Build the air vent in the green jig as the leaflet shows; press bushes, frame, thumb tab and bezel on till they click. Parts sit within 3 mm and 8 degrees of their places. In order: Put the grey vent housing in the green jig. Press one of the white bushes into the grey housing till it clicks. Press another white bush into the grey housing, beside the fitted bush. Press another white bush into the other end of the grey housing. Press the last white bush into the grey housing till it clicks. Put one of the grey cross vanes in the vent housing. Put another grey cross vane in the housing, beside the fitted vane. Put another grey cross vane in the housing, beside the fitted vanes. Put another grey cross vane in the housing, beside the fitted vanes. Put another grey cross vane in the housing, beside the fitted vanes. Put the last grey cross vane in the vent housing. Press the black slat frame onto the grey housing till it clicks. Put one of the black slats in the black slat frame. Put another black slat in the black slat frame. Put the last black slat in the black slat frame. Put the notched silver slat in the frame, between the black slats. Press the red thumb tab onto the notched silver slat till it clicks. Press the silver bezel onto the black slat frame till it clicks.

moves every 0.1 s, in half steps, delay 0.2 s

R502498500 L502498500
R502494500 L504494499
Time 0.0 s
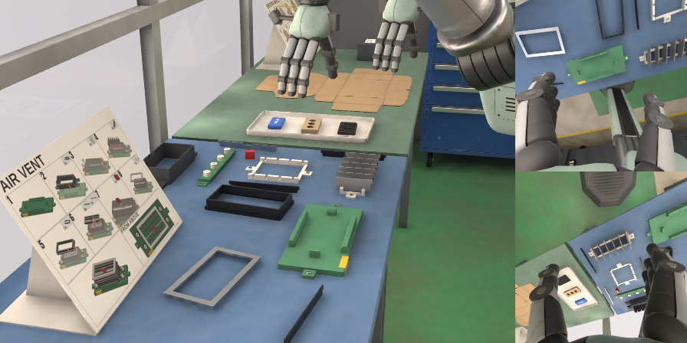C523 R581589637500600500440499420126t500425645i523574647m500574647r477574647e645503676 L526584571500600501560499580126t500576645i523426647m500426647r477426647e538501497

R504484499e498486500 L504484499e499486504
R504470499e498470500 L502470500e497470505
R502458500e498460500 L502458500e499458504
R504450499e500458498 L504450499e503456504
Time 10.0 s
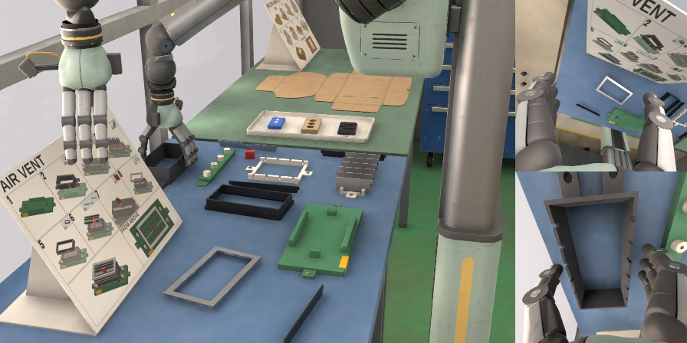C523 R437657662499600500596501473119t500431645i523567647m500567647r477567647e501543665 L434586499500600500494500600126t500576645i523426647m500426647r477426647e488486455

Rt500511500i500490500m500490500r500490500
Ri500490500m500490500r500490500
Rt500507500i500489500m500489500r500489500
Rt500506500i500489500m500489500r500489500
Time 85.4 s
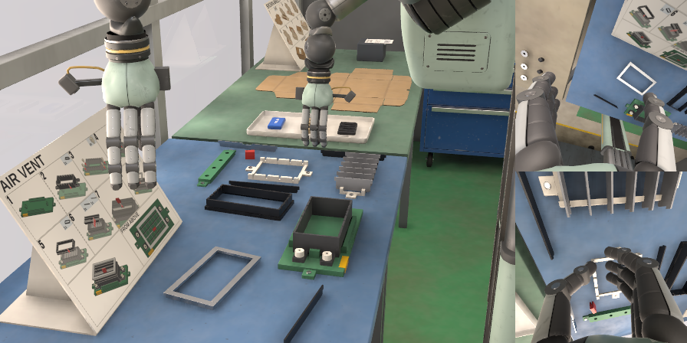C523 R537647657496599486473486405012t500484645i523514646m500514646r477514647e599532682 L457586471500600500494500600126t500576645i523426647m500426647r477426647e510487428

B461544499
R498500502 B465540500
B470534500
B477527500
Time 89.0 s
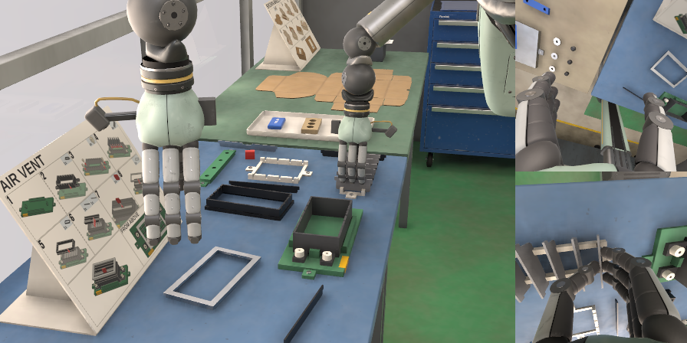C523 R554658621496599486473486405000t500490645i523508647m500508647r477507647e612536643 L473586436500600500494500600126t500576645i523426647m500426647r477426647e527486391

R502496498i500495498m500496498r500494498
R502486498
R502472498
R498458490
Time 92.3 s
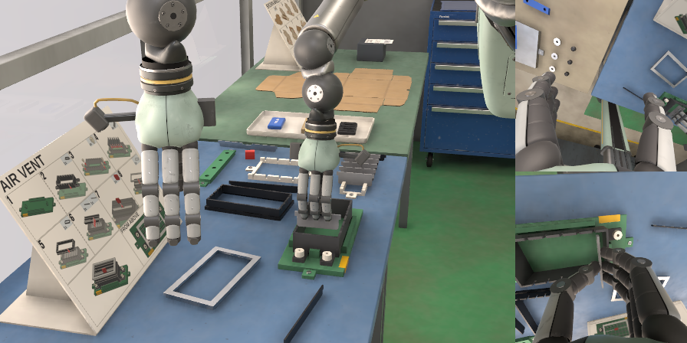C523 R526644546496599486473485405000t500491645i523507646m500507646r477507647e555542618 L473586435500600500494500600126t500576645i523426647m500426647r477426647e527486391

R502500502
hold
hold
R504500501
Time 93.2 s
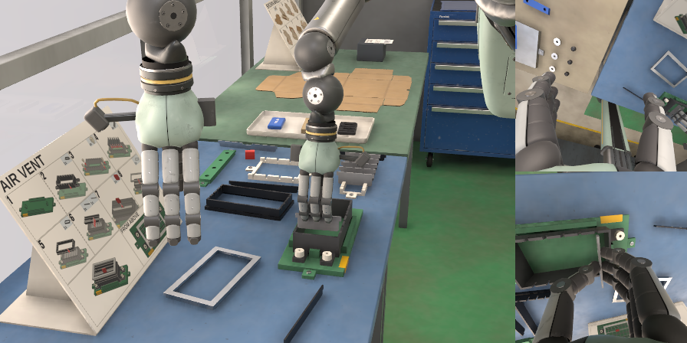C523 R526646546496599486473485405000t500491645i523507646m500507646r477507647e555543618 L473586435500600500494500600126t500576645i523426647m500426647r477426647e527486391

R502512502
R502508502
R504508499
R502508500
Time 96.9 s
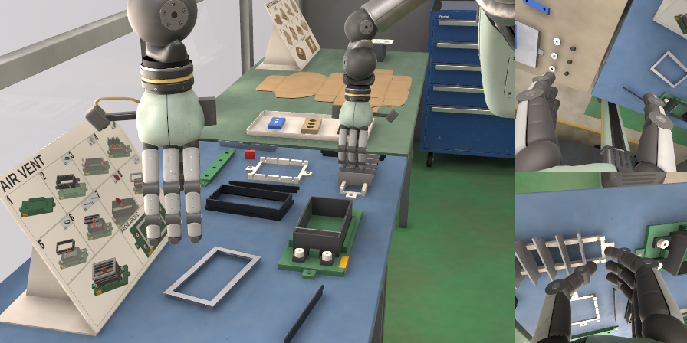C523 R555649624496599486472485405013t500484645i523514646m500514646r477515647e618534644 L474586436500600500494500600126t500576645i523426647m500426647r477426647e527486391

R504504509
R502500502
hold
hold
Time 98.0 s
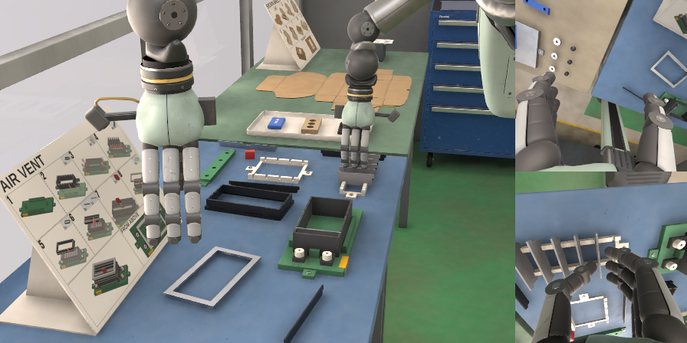C523 R557651629496599486472486405013t500484645i523514646m500514646r477515647e620534644 L473586436500600500494500600126t500576645i523426647m500426647r477426647e527486391

R502508500
R502516498
R502522498
R502524500
R502520500
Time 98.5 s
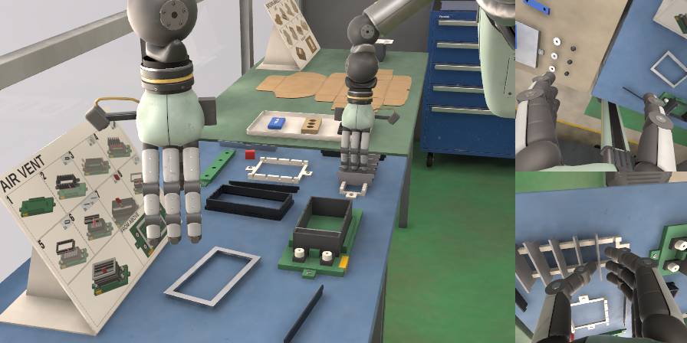C523 R557653629496599486472486405013t500484645i523514646m500514646r477515647e619535644 L474586436500600500494500600126t500576645i523426647m500426647r477426647e527486391

R500514498
hold
hold
R502498500
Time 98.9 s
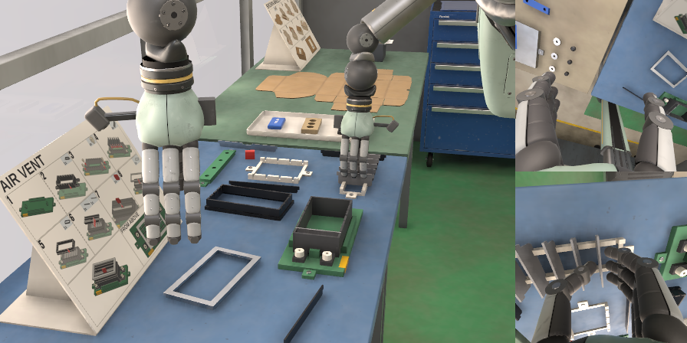C523 R557657629496599486472486405013t500484645i523514646m500514646r477515647e616536644 L473586436500600500494500600126t500576645i523426647m500426647r477426647e527486391

R502498500
Rt500503499i500499500m500499500r500498500
Rt500506499i500495500m500495500r500495500
hold
Rt500505500i500495500m500495500r500495500
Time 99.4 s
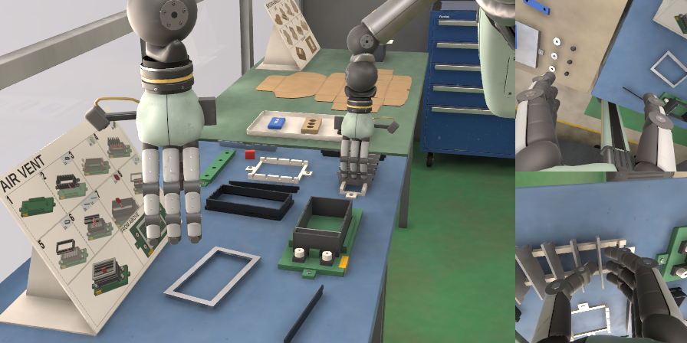C523 R557658629496599486472486405011t500485645i523514646m500514646r477514647e616536644 L474586436500600500494500600126t500576645i523426647m500426647r477426647e527486391

Rt500504500i500495500m500495500r500495500
Rt500504500i500495500m500495500r500495500
Rt500501500i500499500m500499500r500499500
Rt500504498i500499499m500499499r500499499
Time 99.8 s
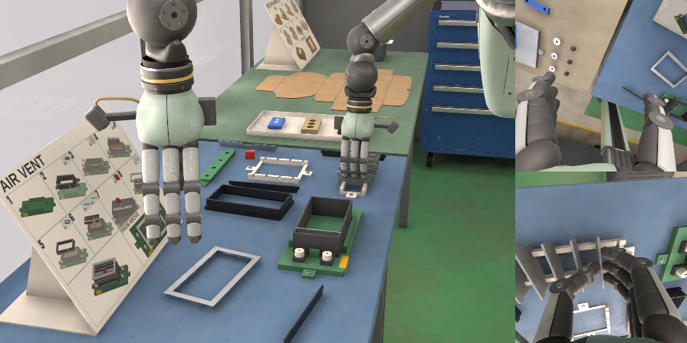C523 R557658629496599486472486405001t500490645i523508647m500508647r477509647e616536644 L473586436500600500494500600126t500576645i523426647m500426647r477426647e527486391

Rt500507496i500498498m500498498r500497498
Rt500509496i500496498m500496498r500496498
hold
Ri500495498r500496498
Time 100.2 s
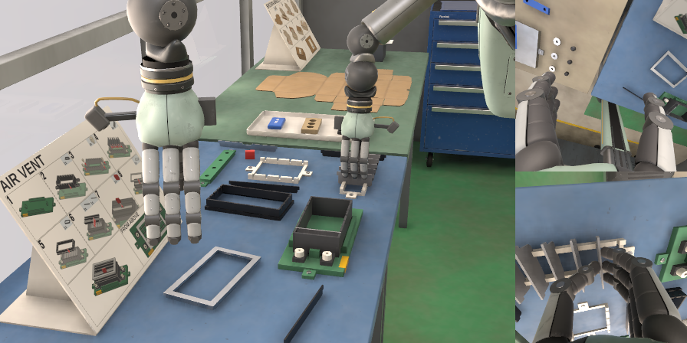C523 R557658629496599486472486405000t500491645i523508647m500508647r477508647e616536644 L473586436500600500494500600126t500576645i523426647m500426647r477426647e527486391

R502496498
R502484500
R501472496
R495470477
R487472456
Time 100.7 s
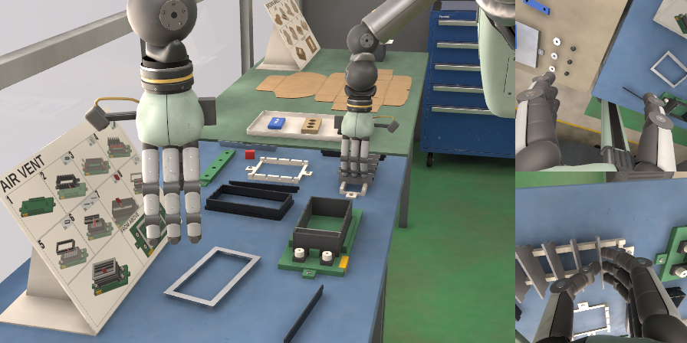C523 R557656629496599486472486405000t500491644i523508646m500508646r477508646e617536644 L473586436500600500494500600126t500576645i523426647m500426647r477426647e527486391

R478470433
R473470418e455494499
R469472412
R469474408498498500500
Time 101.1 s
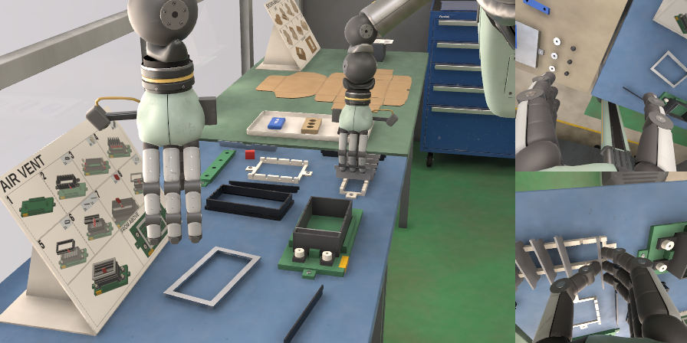C523 R554650620496599486472486405000t500491644i523508646m500508646r477508646e616535644 L474586436500600500494500600126t500576645i523426647m500426647r477426647e527486391

R471476408
R473478410
R471478410e421498484
R471480410e411496476
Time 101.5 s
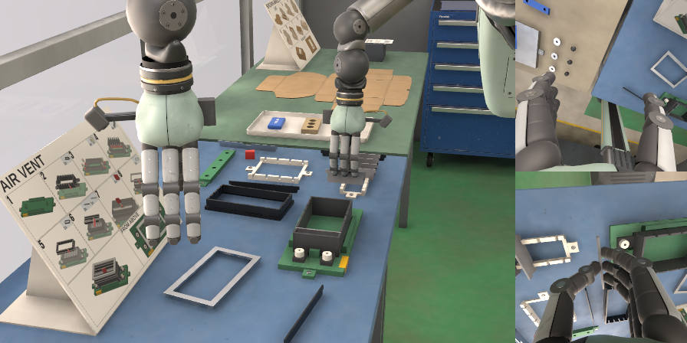C523 R546645600496599486473485405000t500491644i523508646m500508646r477508646e604534643 L473586436500600500494500600126t500576645i523426647m500426647r477426647e527486391

R469480408
R469482408
R471486408
R471490410
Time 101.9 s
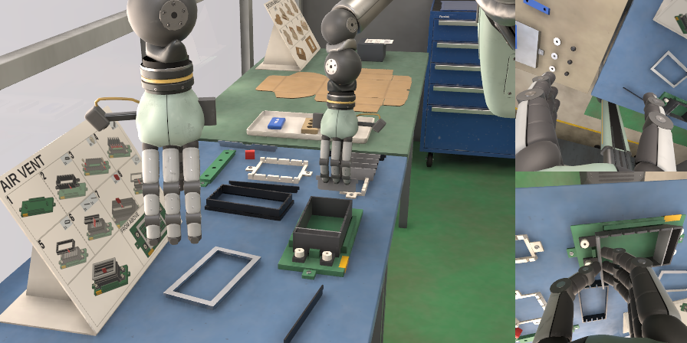C523 R539640581496599486473485405000t500491644i523508646m500508646r477508646e586534639 L473586436500600500494500600126t500576645i523426647m500426647r477426647e527486391

R473496418
R477502427e429504452
R482510444e447508460
R488518462
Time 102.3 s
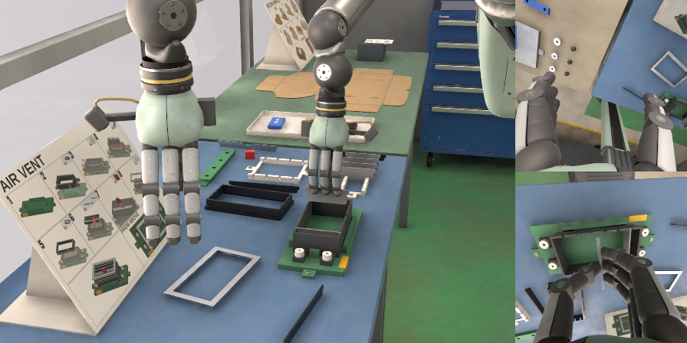C523 R531639561496599486473485405000t500491644i523508646m500508646r477508646e568536629 L473586435500600500494500600126t500576645i523426647m500426647r477426647e527486391

R496522482
R501520496
R504512501
hold
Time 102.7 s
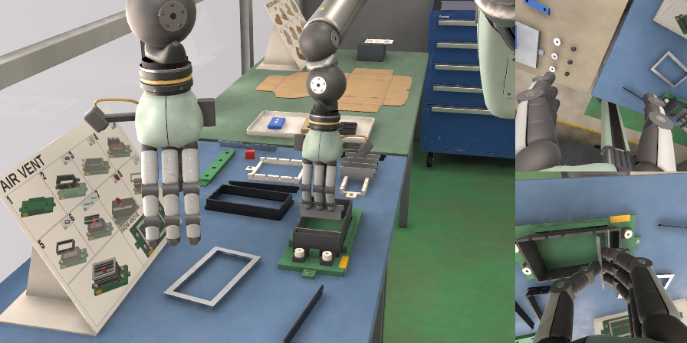C523 R528642552496599486473485405000t500491644i523508646m500508646r477508646e559539623 L473586435500600500494500600126t500576645i523426647m500426647r477426647e527486391

hold
hold
hold
hold
R502498502
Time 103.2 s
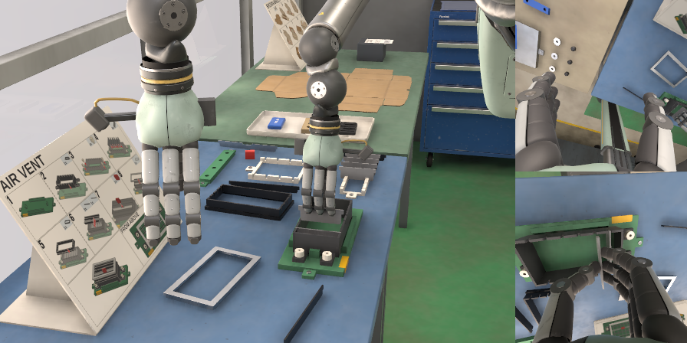C523 R528644552496599486473485405000t500491644i523508646m500508646r477508646e559540623 L473586435500600500494500600126t500576645i523426647m500426647r477426647e527486391

R503498504
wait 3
R502500502
R502502502502500498500
R504512501
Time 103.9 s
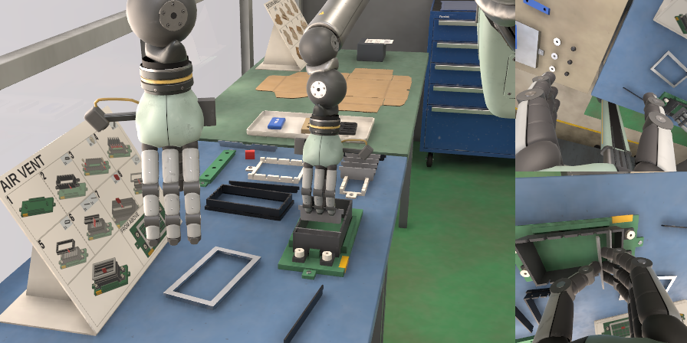C523 R528644552496599486473485405000t500491644i523508646m500508646r477508646e560540623 L473586435500600500494500600126t500576645i523426647m500426647r477426647e527486391

R504522501500500500500
R502524502
R502518502
R502514502
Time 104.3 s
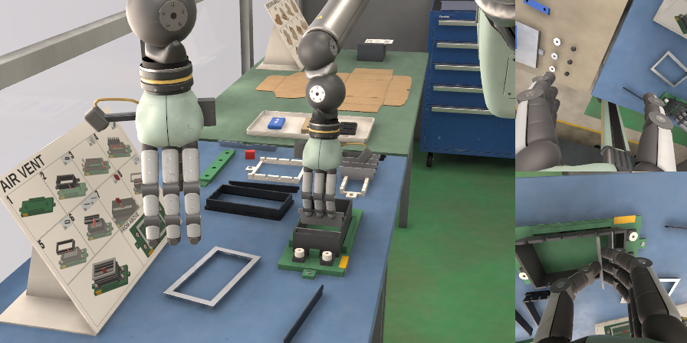C523 R528647552497599486473486405000t500491644i523508646m500508646r477508646e559542622 L473586435500600500494500600126t500576645i523426647m500426647r477426647e527486391

R502510500
R502508500
R502508502
R502510502
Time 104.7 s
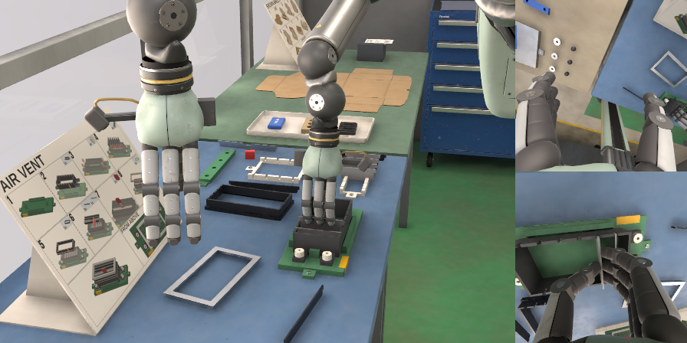C523 R528650552496599486473486405000t500491644i523508646m500508646r477508646e559544622 L473586435500600500494500600126t500576645i523426647m500426647r477426647e527486391

R502512502
hold
hold
hold
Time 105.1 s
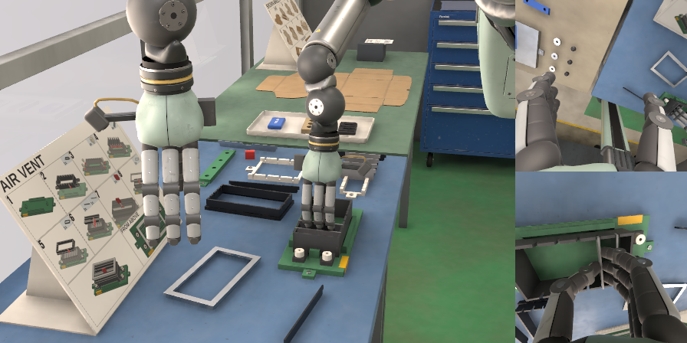C523 R528653552496599486473486405000t500491644i523508646m500508646r477508646e559545621 L473586435500600500494500600126t500576645i523426647m500426647r477426647e527486391

Rt500504498i500498499m500498499r500498499
Rt500499500i500499500m500499500r500499500
R502496500i500501500m500501500r500501500
Ri500501500
Rt500499500i500502500m500502500r500501500
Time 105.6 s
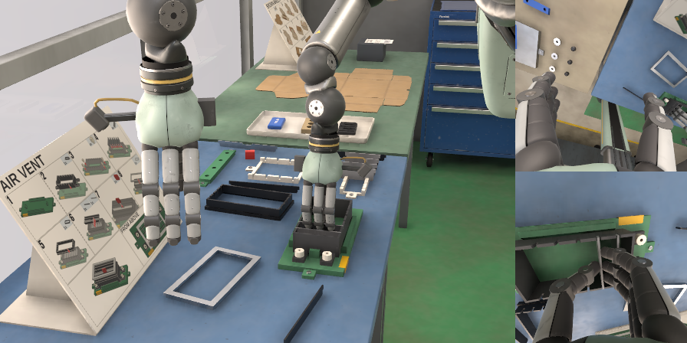C523 R528653552496599486473486405001t500490645i523508647m500508647r477508646e559546621 L473586435500600500494500600126t500576645i523426647m500426647r477426647e527486391

R502496502r500502500
R502486502t500495500i500505500m500505500r500505500
R505476505t500495500
R510472520e511476514
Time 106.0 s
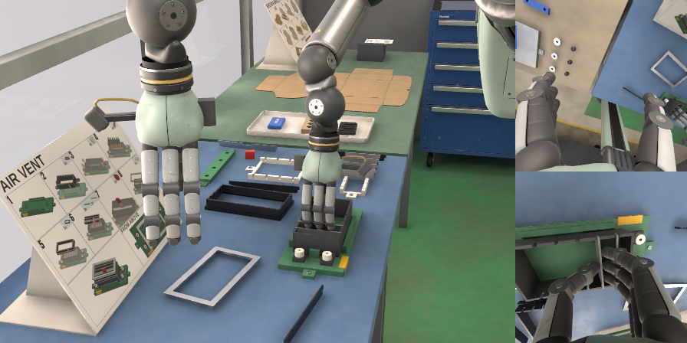C523 R528652552496599486473486405004t500489645i523510647m500510647r477510646e559545621 L473586435500600500494500600126t500576645i523426647m500426647r477426647e527486391

R516472538
R524476565
R530482586
R536488595
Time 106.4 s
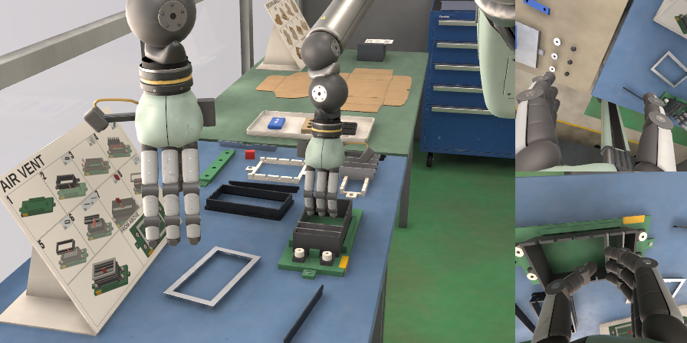C523 R531646558496599486473486405012t500484645i523514647m500514647r477514647e563541625 L473586435500600500494500600126t500576645i523426647m500426647r477426647e527486391

R536494597e585482546
R534498595e583484538
R535500597e587488533
R534502595e581486526
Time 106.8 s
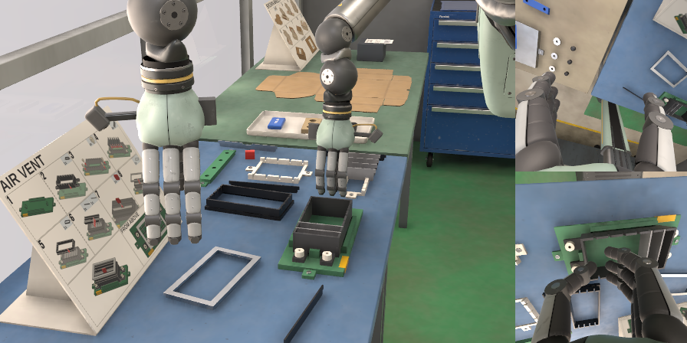C523 R538644579496599486473485405012t500484645i523514647m500514647r477514647e581537636 L474586436500600500494500600126t500576645i523426647m500426647r477426647e527486391

R536504595
R534504595
R534506595
R534508593
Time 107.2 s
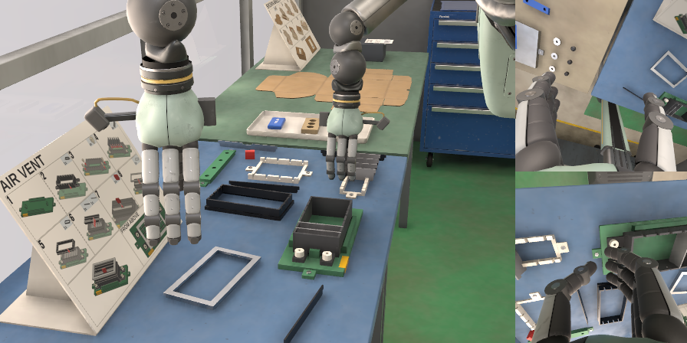C523 R546645600497599486473485405012t500484645i523514647m500514647r477514647e601534642 L473586436500600500494500600126t500576645i523426647m500426647r477426647e527486391

R534510593
R531510590
R529510582
R524510566
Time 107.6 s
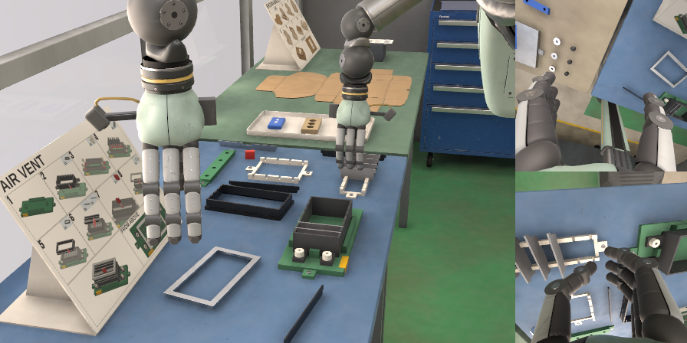C523 R554647621497599486473485405012t500484645i523514647m500514647r477514647e615534644 L474586436500600500494500600126t500576645i523426647m500426647r477426647e527486391

R521508551
R513508534
R509508523
hold
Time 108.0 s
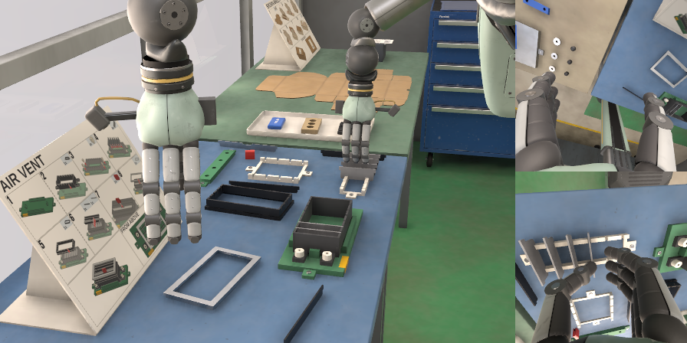C523 R559649635497599486473485405012t500484645i523514647m500514647r477514647e621534644 L474586436500600500494500600126t500576645i523426647m500426647r477426647e527486391

R502500502
hold
hold
R504498497500502502500
hold
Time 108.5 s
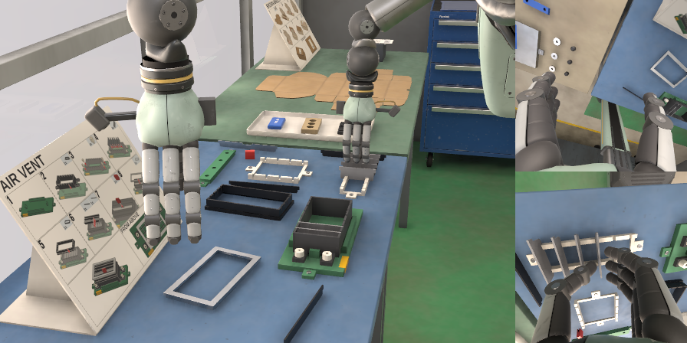C523 R559651637497599486473486405012t500484645i523514647m500514647r477514647e622534644 L473586436500600500494500600126t500576645i523426647m500426647r477426647e527486391

R502502498
R497512496
R498520498
R500524498
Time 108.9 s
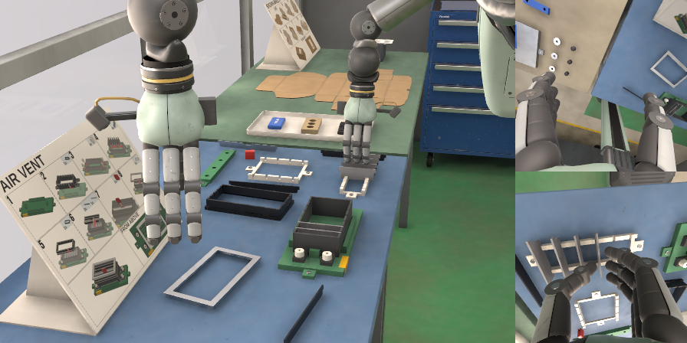C523 R560651637496599486472485405012t500484645i523514647m500514647r477514647e622534643 L474586436500600500494500600126t500576645i523426647m500426647r477426647e527486391

R502522500e480500502
R504516497
R500508500
hold
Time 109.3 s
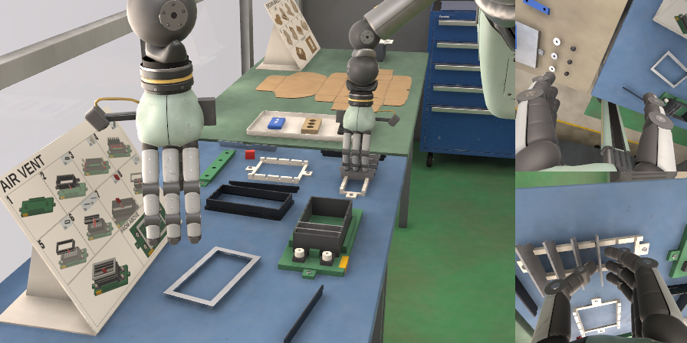C523 R559657637496599486472486405012t500484645i523514647m500514647r477514647e619535644 L473586436500600500494500600126t500576645i523426647m500426647r477426647e527487391

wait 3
R502498498
hold
R502498498
hold
hold
Rt500504500i500496500m500497500r500497500
Rt500505500i500495500m500495500r500495500
Rt500505500i500495500m500495500
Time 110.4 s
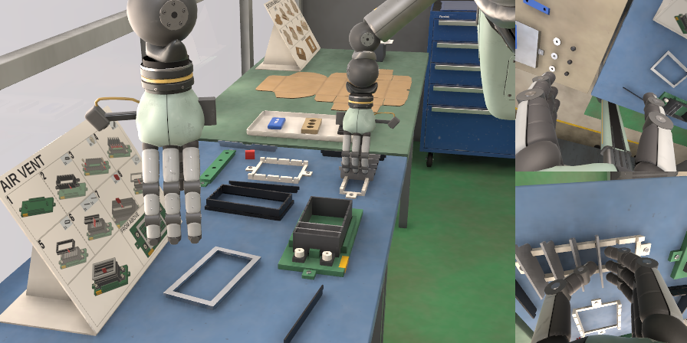C523 R559657637496599486472486405012t500484645i523514647m500514647r477514647e618535644 L474586436500600500494500600126t500576645i523426647m500426647r477426647e528487391

Rt500505500i500495500m500495500r500495500
Rt500505500i500495500m500495500r500495500
Rt500505500i500495500m500495500r500495500
Rt500502499i500499499m500499499r500499499
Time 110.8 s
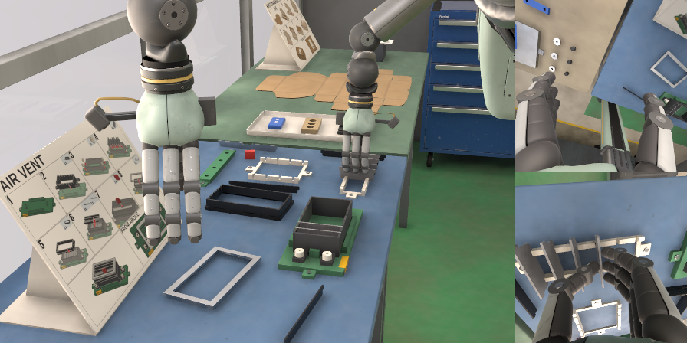C523 R559657637496599486472486405002t500489645i523509647m500509647r477509647e618535644 L474586436500600500494500600126t500576645i523426647m500426647r477426647e528487391

Rt500506497i500498498m500498498r500498498
Rt500509495i500496498m500497498r500497498
Ri500496498
Ri500495498m500495498r500495498
